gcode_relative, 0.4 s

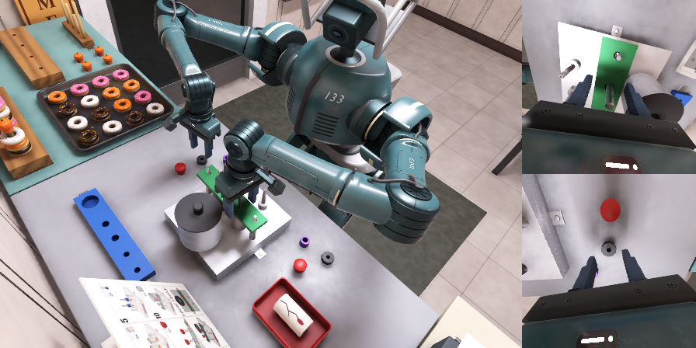R 361 -166 61, 1 0 -100, 19 -98 0, 46. L 418 86 119, 0 1 -100, 100 2 0, 58. Base. Camera 716 426 771, -46 -45 -76, -76 64 8

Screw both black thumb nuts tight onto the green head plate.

T2 G91 G1 X0.3 Y0.1 Z5.6 A0.0 B0.0 C0.0 S57.8
